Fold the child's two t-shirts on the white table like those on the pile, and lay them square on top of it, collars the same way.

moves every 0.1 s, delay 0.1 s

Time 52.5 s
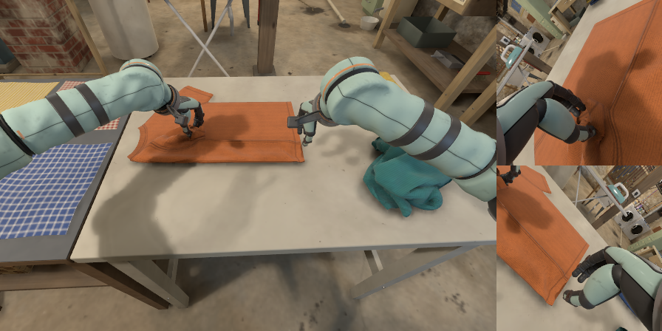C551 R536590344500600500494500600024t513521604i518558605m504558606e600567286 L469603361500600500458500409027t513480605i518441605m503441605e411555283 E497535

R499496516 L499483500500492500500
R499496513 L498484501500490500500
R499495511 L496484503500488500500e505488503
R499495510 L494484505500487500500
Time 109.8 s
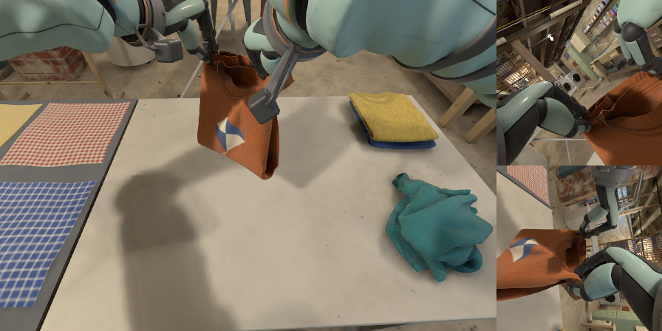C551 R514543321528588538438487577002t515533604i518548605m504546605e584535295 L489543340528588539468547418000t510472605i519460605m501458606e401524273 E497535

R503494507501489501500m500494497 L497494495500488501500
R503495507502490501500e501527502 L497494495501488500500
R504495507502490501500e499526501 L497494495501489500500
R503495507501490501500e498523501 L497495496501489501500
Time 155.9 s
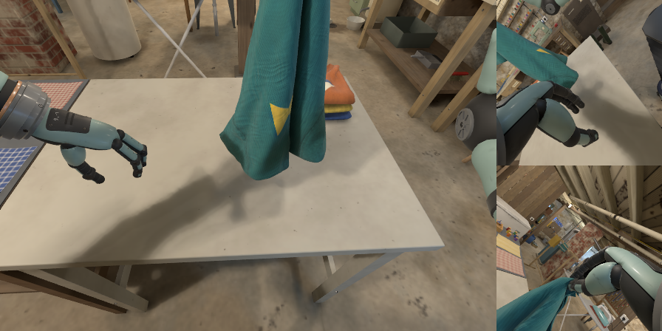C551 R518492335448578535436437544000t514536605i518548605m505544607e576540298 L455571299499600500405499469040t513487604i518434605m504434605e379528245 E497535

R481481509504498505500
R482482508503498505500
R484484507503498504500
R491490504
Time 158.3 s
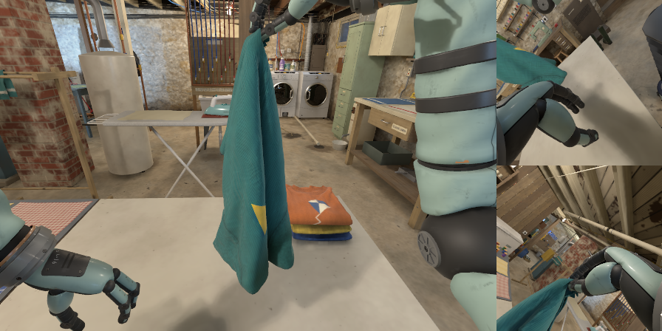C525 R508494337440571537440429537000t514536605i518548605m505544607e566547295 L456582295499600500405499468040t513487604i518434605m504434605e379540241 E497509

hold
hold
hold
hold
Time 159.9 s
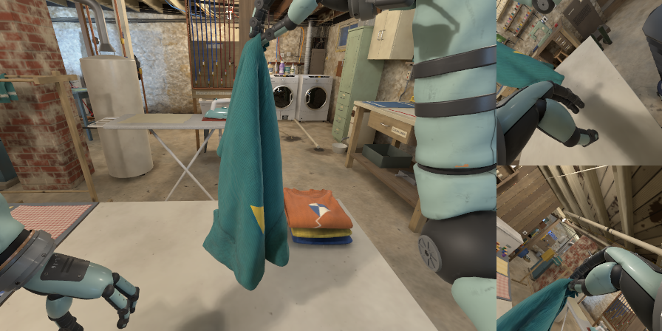C524 R508494337440571537440429537000t514536605i518548605m505544607e566547295 L456582295499600500405499468040t513487604i518434605m504434605e379540241 E497509

hold
hold
hold
hold
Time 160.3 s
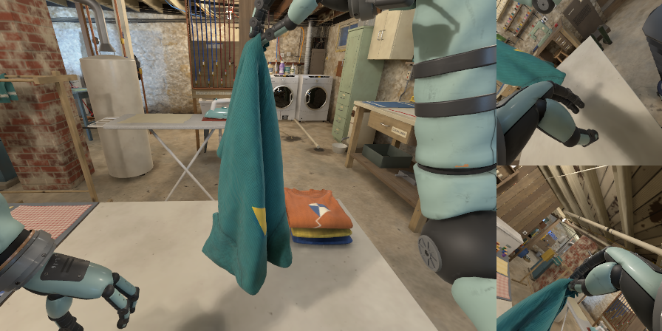C524 R508494337440571537440429537000t514536605i518548605m505544607e566547295 L456582295499600500405499468040t513487604i518434605m504434605e379540241 E497509

hold
hold
hold
hold
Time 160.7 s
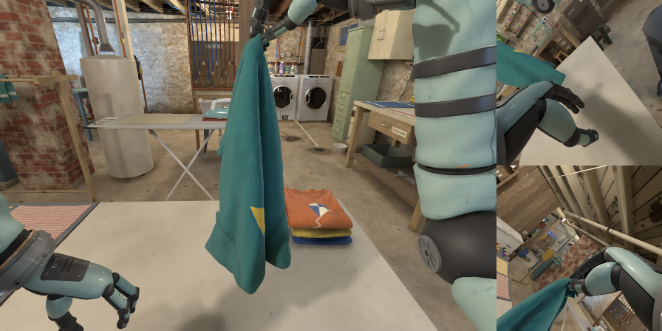C524 R508494337440571537440429537000t514536605i518548605m505544607e566547295 L456582295499600500405499468040t513487604i518434605m504434605e379540241 E497509

hold
hold
hold
hold
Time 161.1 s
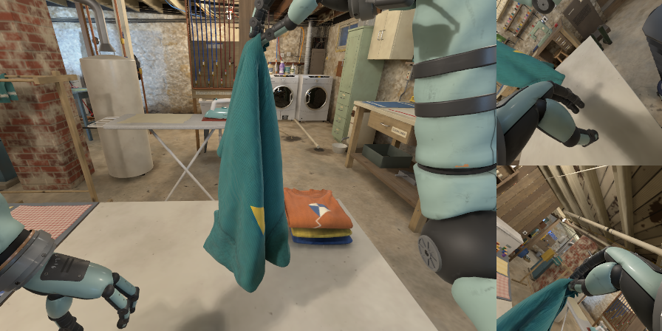C524 R508494337440571537440429537000t514536605i518548605m505544607e566547295 L456582295499600500405499468040t513487604i518434605m504434605e379540241 E497509

hold
hold
hold
hold
hold
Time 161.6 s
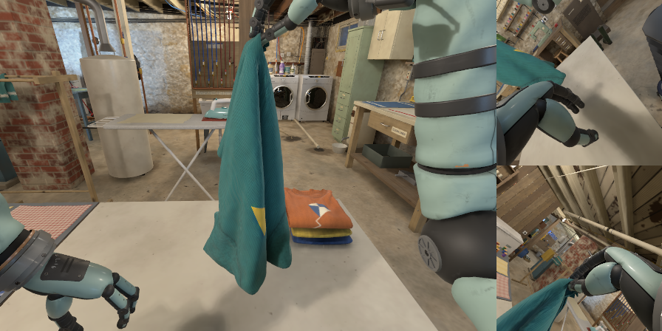C524 R508494337440571537440429537000t514536605i518548605m505544607e566547295 L456582295499600500405499468040t513487604i518434605m504434605e379540241 E497509

hold
hold
R502498499500497500500 L501495501498498499500t500501500i500499500m500499500
R503498498501495500500 L500492503495496497500t500506500i500494500m500494500
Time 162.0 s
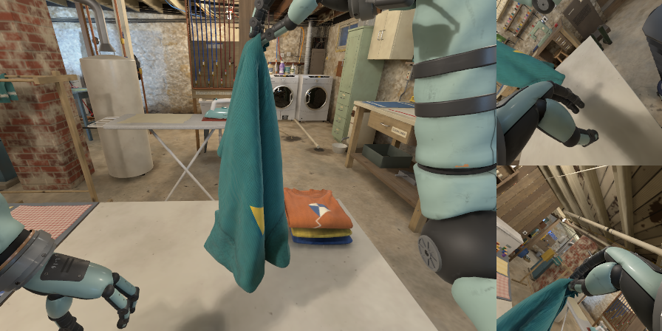C524 R508494337439571536440429537000t514536605i518548605m505544607e566547295 L456582295500600499405499468040t513487604i518434605m504434605e379540241 E497509

R504499498501495500500 L500491505494495496500t500510500i500490500m500490500
R503499498500494500500 L501491505494495496500
R503498498500493500500 L501490505494495496500
R503498498500493500500 L500490506494495496500
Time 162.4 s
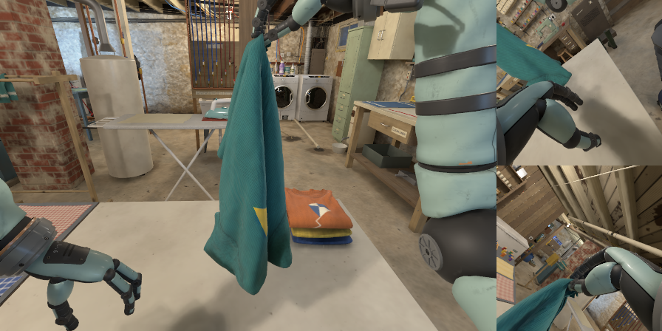C524 R509494337436571531436429531000t514536605i518548605m505544607e566546295 L456579297506599490408502461058t513496604i518425606m503425605e380540243 E497509

R503498497500493500500 L500490506493494496500
R503498497500493500500 L501490506493494496500
R504499498500493500500 L501489507493494496500
R504499498500492501500 L501489507492494496500
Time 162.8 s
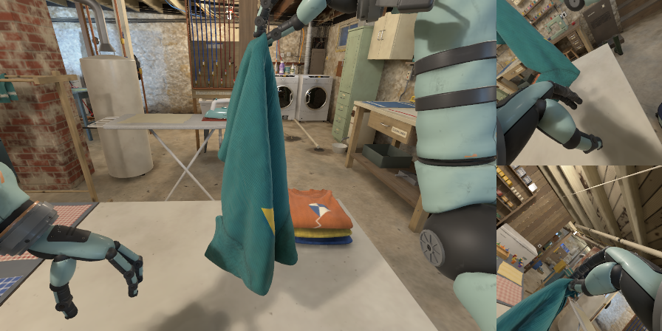C524 R510494336434571524433429524000t514536605i518548605m505544607e566545294 L456575300514597480412503453060t513497604i518425606m503424605e381540245 E497509

R503498497500492500500 L501489507492493495500
R503498497500492500500 L501489507492493495500
R503498497500492500500 L500489507492493495500
R503499497500492500500 L501490508492493495500
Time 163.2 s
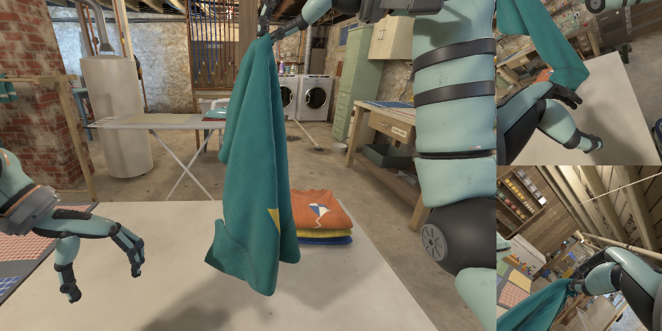C524 R511494335431571515431429515000t514536605i518548605m505544607e565543294 L456570304523593470417503444060t513497604i518425606m503424605e382540247 E497509

R504499497500492500500 L501490508492493495500
R504499497500491500500 L501489508492493495500
R504498496500491500500 L501489508492493495500
R503498496500491500500 L501490508492493494500
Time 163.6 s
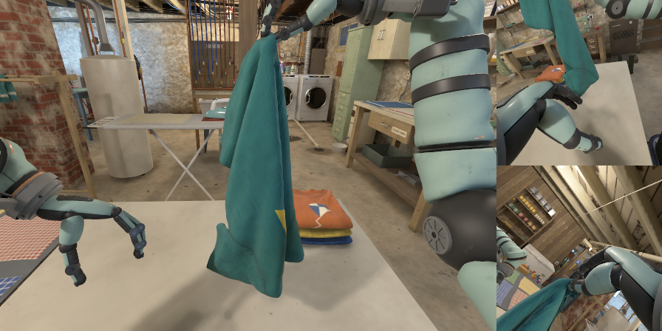C524 R512494334430571506430429506000t514536605i518548605m505544607e565540293 L456566307534586462424501435060t513497604i518424606m503424605e383540250 E497509

R503498496500491500500 L501490508492493493500
R503499497500492500500 L501490508493493492500e502514508
R503499497500492500500 L501490509495493492500e500519507
R503499496500491500500 L501490509495493492500e501517507
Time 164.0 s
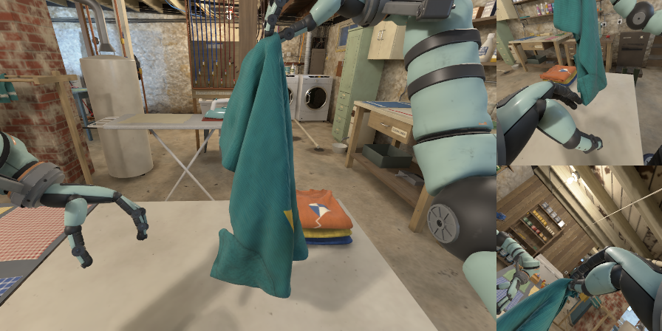C524 R513494333429571497430429497000t514536605i518548605m505544607e563535292 L457562312547577457431501427060t513497604i518424606m503424605e383544252 E497509

R503499495500491500500 L502490508494493491500e501515506
R504499495500492500500 L502491508494493491500e501514505
R504498496500492500500 L502491508495493492500e502512506
R503498495500492500500 L502491508495493492500e502510505
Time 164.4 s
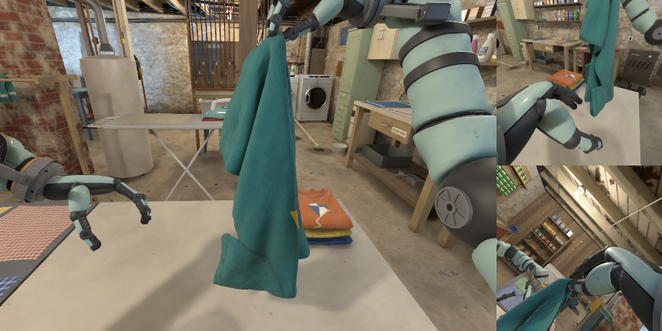C524 R514494332430570487431429488000t514536605i518548605m505544607e562527289 L458558316562566456440503420060t513497604i518424606m503424605e383549253 E497509

R503499494500494499500 L502492507495493492500e502509505
R503500495501496499500 L502492507495494493500e501508506
R502500494501497500500e499487491 L503492508495494493500e502510507
R502500494e500501500 L503492507496494493500e503512506
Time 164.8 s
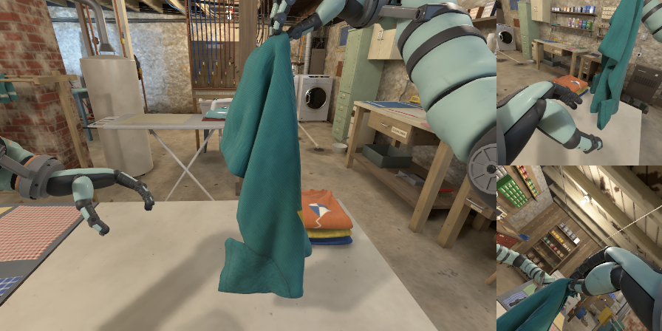C524 R515494331432571481432429481000t514536605i518548605m505544607e561517284 L458554320573555458449503414060t513497604i518424606m503424605e384553255 E497509

L502496504497496496500
hold
R501500496
hold
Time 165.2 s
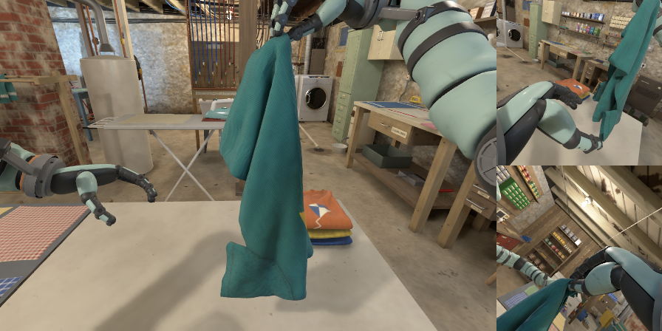C524 R515494331432571481432429481000t514536605i518548605m505544607e561517284 L459553322577549460453502412060t513497604i518424606m503424605e384555255 E497509

hold
hold
hold
L501498499
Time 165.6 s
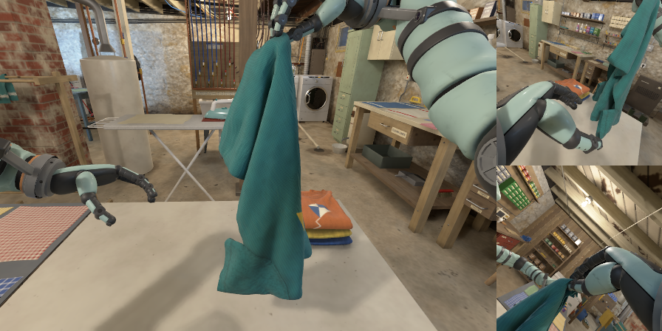C524 R515494331432571481432429481000t514536605i518548605m505544607e561517284 L459553322577549460453502412060t513497604i518424606m503424605e384555255 E497509

hold
hold
hold
hold
hold
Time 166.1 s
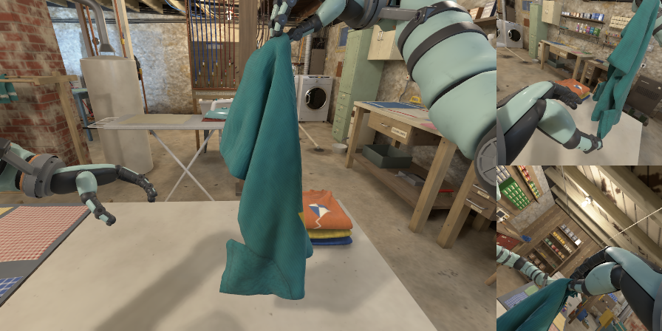C524 R515494331432571481432429481000t514536605i518548605m505544607e561517284 L459553322577549460453502412060t513497604i518424606m503424605e384555255 E497509

hold
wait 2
R501499491500498500500e498518510 L503495503499503498500t500495500i500504500m500504500e507508513
R502500486500497500500e496533517 L505491508497506496500m500505500e516513522
R504502486500497500500 L506490511496507496500i500504500e521516526
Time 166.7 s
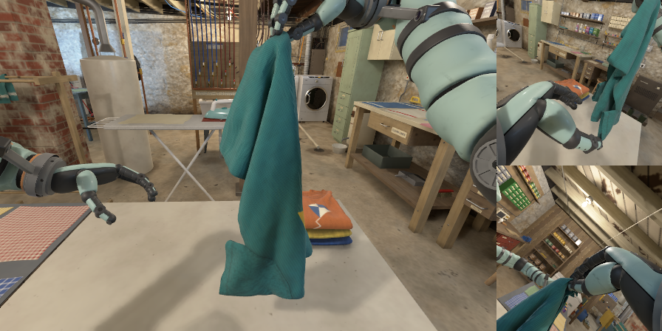C524 R515494329432571480432429480000t514536605i518548605m505544607e561524289 L459552323577547457450502413056t513495604i518426606m504426605e387557260 E497509

R504501484500497500500 L507489510496507495500t500495500m500501500e524518527
R503499482499496501500 L509488507496507495500t500499500m500501500e528519528
R502498483500495501500 L510487506495508495500e532516527
R503499484500495500500 L512487506495509494500e536513527
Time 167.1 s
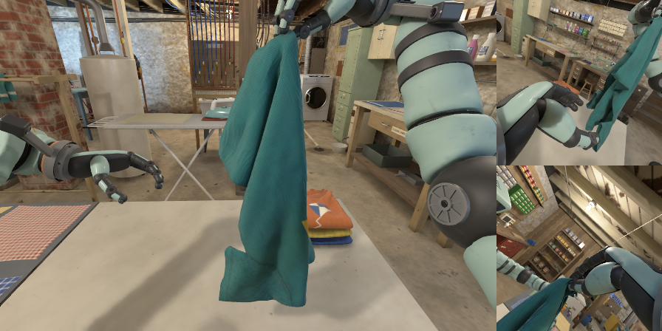C524 R516494323433571476433429477000t514536605i518548605m505544607e560532291 L462547327574538445441500420049t513491604i518429606m504429605e398564270 E497509

R503500485500496500500 L514488506495509494500t500501500e539510526
R502499487500496500500 L515488506495509494500e540506524
R502499488499495500500 L516487504495509495500e540502521
R502499488499496500500 L517487501495508496500e538498518
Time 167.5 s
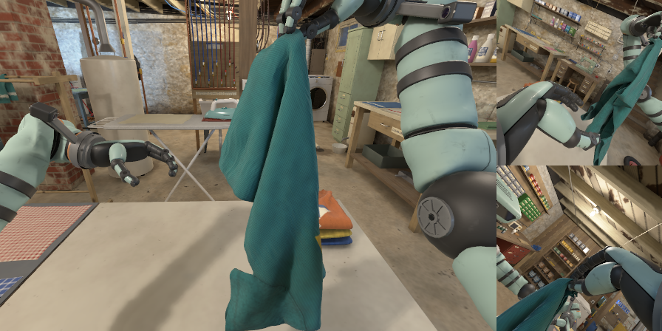C524 R516494317435571472435429472000t514536605i518548605m505544607e560535292 L468542330569527432430500429050t513492604i518429606m504429605e414567281 E497509

R502499489500497500500 L518488499495508496500e536495514
R502498489500497500500 L520488497495508496500e533493512
R501499491500497500500 L520489495496508497500e531493510
R501499493500497500500 L520490495496507497500e528493507
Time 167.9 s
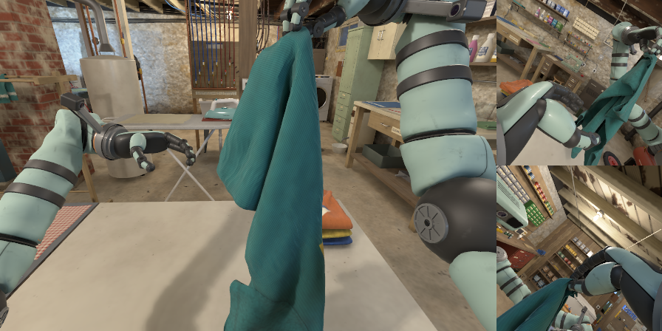C524 R517494313437571469436429469000t514536605i518548605m505544607e560537293 L475537330561517423421500438050t513492604i518429606m504429605e428566286 E497509

R501499494500497500500 L520490494496506497500e524494505
R501499494500497500500e494500500 L519490493497506497500e522494504
R500499494e490500500 L517492493497506497500e520495503
R499498496500499500500 L510495495e512495502
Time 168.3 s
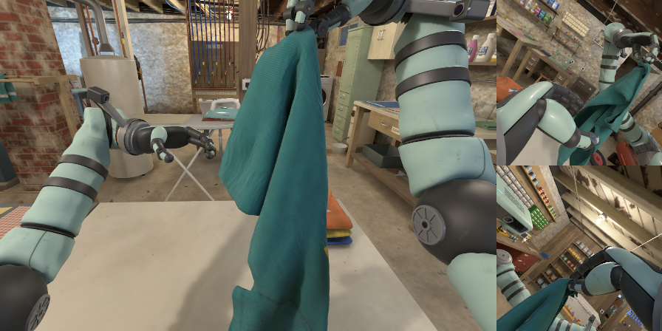C525 R517494311438571466438429467000t514536605i518548605m505544607e558538292 L483533328553510416416500446050t513492604i518429606m504429605e437564288 E497509

hold
hold
hold
hold
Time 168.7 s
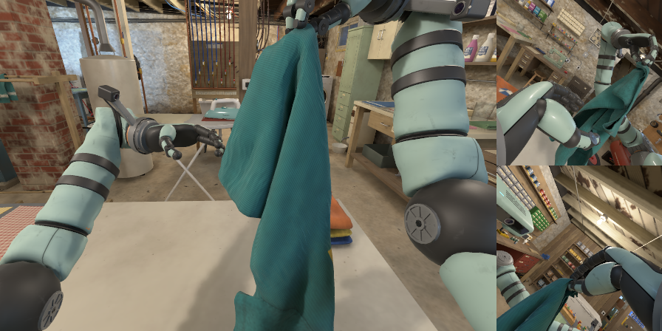C524 R517494311438571466438429467000t514536605i518548605m505544607e557537292 L485532328552509415415500448050t513492604i518429606m504429605e438564288 E497509

hold
L500498497
R500499498 L499498496
hold
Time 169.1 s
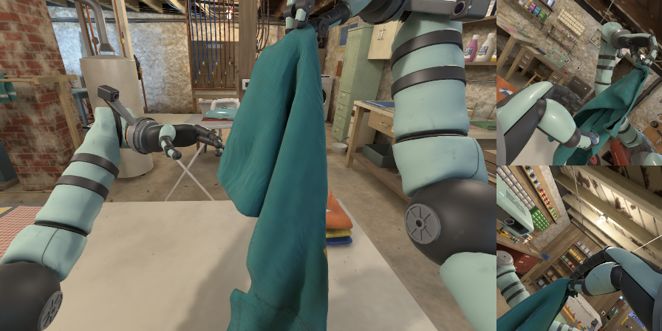C524 R517494311438571466438429467000t514536605i518548605m505544607e557537292 L485532327552509415415500448050t513492604i518429606m504429605e438565287 E497509

hold
hold
L501499498
hold
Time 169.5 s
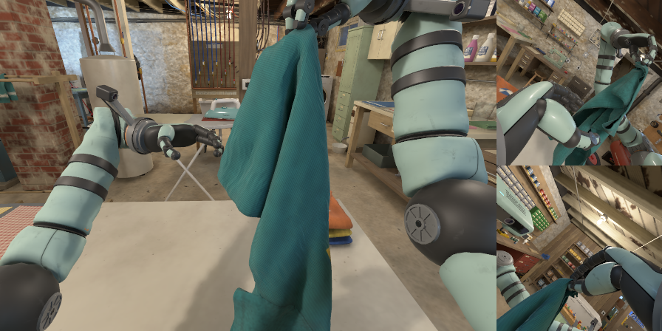C524 R517495311438571466438429467000t514536605i518548605m505544607e557538292 L485532327552509415415500448050t513492604i518429606m504429605e438565287 E497509

hold
hold
hold
hold
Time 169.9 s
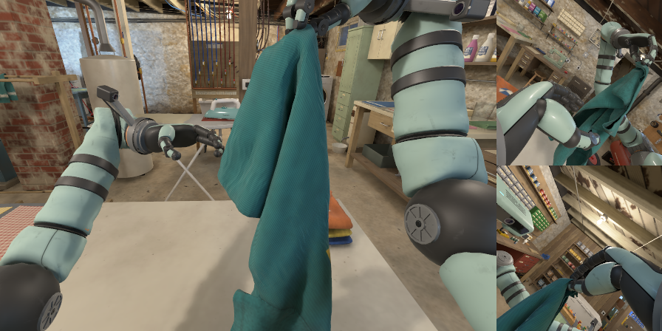C524 R517495311438571466438429467000t514536605i518548605m505544607e557538292 L485532327552509415415500448050t513492604i518429606m504429605e438565287 E497509

hold
hold
hold
hold
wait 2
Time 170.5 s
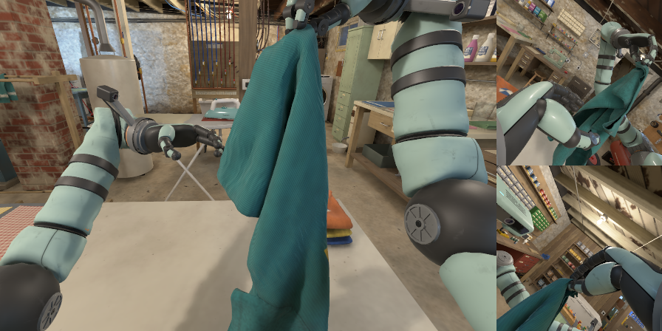C524 R517495311438571466438429467000t514536605i518548605m505544607e557538292 L485532327552509415415500448050t513492604i518429606m504429605e438565287 E497509

hold
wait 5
Lt500499500
L503499494500501500500t500495500i500505500m500505500
L507499491
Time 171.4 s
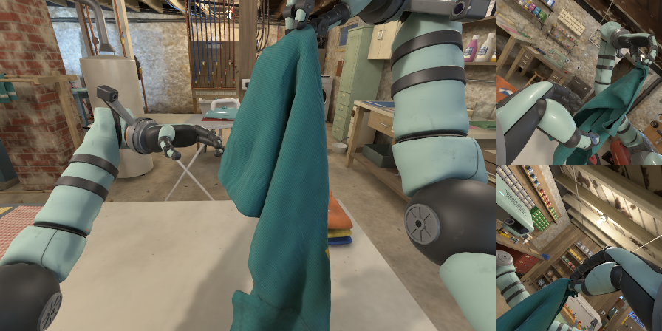C524 R517495311438571466438429467000t514536605i518548605m505544607e557538292 L485532327552509415414500448048t513490604i518430606m504431605e438565287 E497509

L509499489500502500500t500496500i500505500m500505500
L509500489500502500500t500497500i500502500m500501500
L509500488500502500500t500491499i500505499m500503499
L509500487500503500500t500498500i500502500m500501500
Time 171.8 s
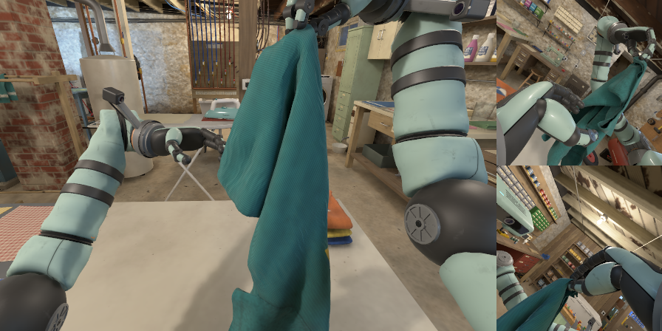C524 R517495311438571466438429467000t514536605i518548605m505544607e557538292 L489533322549509413413500451037t513485604i518436605m504435605e439570287 E497509

L509500486500503500500t500501500i500499500
L508499486500502500500i500498500
L508498485i500499500
L507499485500501500500
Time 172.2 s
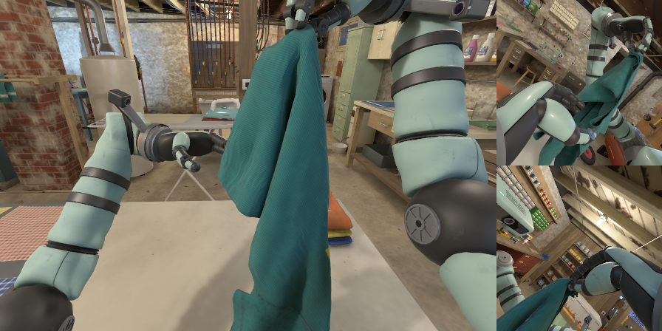C524 R517495311438571466438429467000t514536605i518548605m505544607e557538292 L493533317547509412412500453037t513485604i518435605m504436605e440574286 E497509

L506499485
L506499485e505510498
L506498486
L505498486
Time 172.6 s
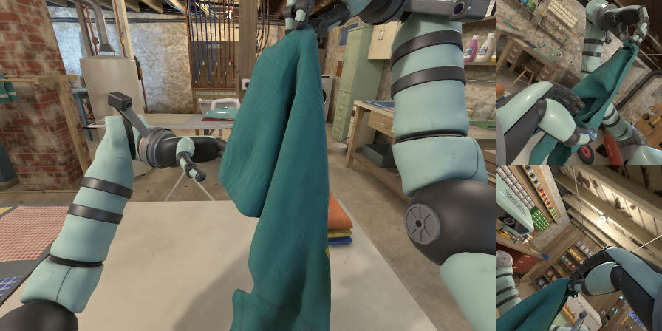C524 R517495311438571466438429467000t514536605i518548605m505544607e557538292 L496533311546509412411500454038t513485604i518435605m504436605e441579285 E497509

L504498487
L503499489
L501499493
hold
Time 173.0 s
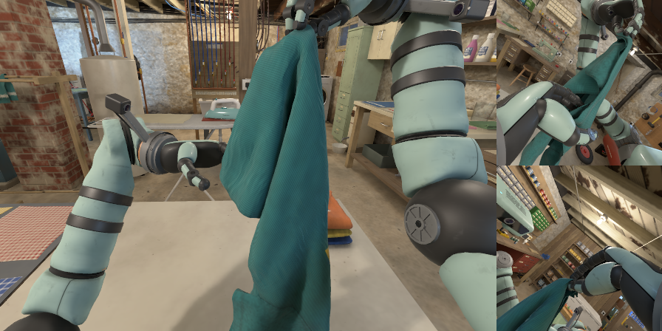C524 R517495311438571466438429467000t514536605i518548605m505544607e557538293 L497533307546509412411500454038t513485604i518435605m504436605e441582284 E497509

hold
hold
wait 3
Lt500496500i500504500m500504500
Lt500495500i500505500m500505500
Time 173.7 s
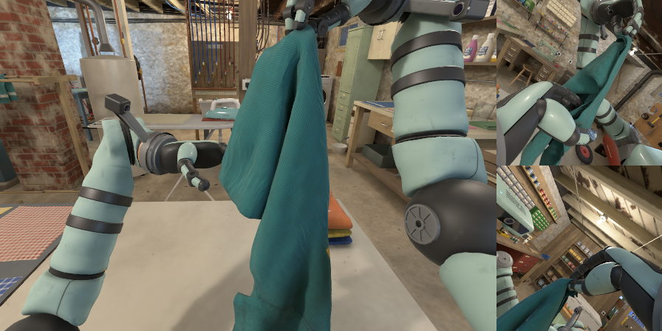C524 R517495311438571466438429467000t514536605i518548605m505544607e557538293 L497533307546509412411500454036t513485604i518436605m504436605e441582284 E497509

Li500505500m500505500
Lt500496500i500505500m500505500
Lt500496500i500505500m500505500
Lt500496500i500505500m500505500
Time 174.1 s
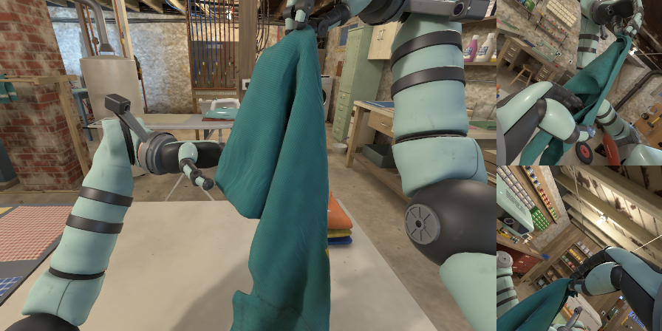C524 R517495311438571466438429467000t514536605i518548605m505544607e557538292 L497533307546509412411500454024t513480604i518443605m504443605e441582284 E497509

Lt500496500i500505500m500505500
Lt500496500i500505500m500505500
Lt500496500i500505500m500505500
Lt500496500i500505500m500505500
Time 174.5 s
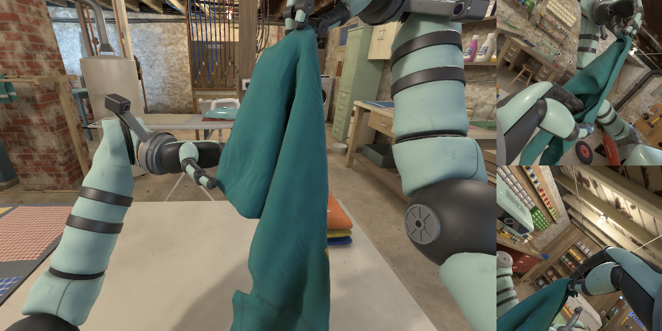C524 R517495311438571466438429467000t514536605i518548605m505544607e557538292 L497533307546509412411500454014t513475605i518449605m504449605e441582284 E497509

Lt500496500i500506500m500505500
Lt500495500i500506500m500505500
Lt500495500i500506500m500505500
Lt500495500i500506499m500505500
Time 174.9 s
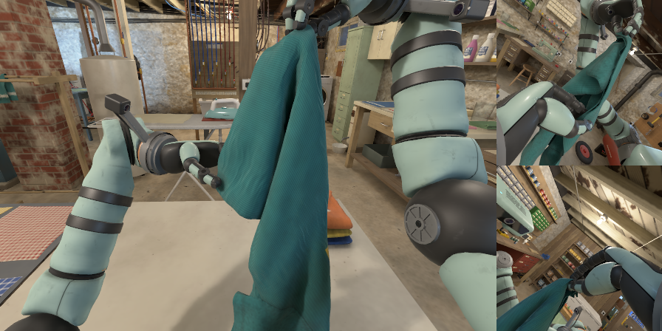C524 R517495311438571466438429467000t514536605i518548605m505544607e557538292 L497533307546509412411500454002t513470605i518455606m504455606e441582284 E497509

Lt500495500i500507498m500506500
Lt499494499m500506499
Lt500494499i500503499m500503499
Lt500490497i499506498m500504498
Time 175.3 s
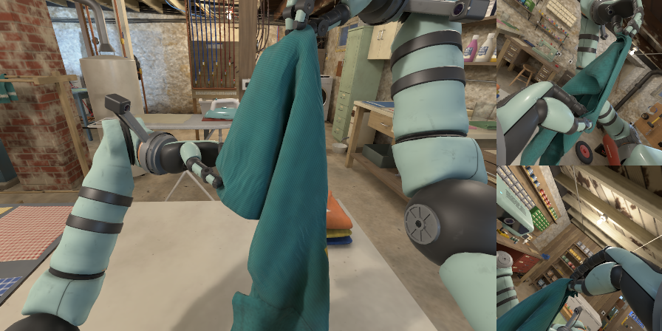C524 R517495311438571466438429467000t514536605i518548605m505544607e557538292 L497533307546509412411500454000t513469605i518457606m503459606e441582284 E497509

Lt501482494i498511496m500506497
Lt502477490i498515493m501508495
Li498515493
hold
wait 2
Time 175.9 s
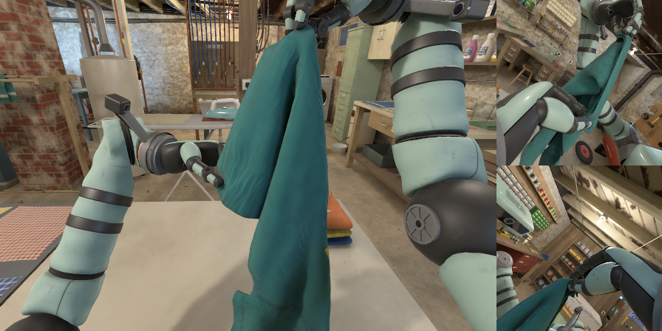C524 R517495311438571466438429467000t514536605i518548605m505544607e557538292 L497533307546509412411500454000t514468605i519457606m505459606e441582284 E497509

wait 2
R499499499500502500500 L497494500503498500500
R499499500501504500500 L493488501507496501500
R499498501501505499500 L490486501509496502500
R499498501500505499500e506501500 L490486501509496501500
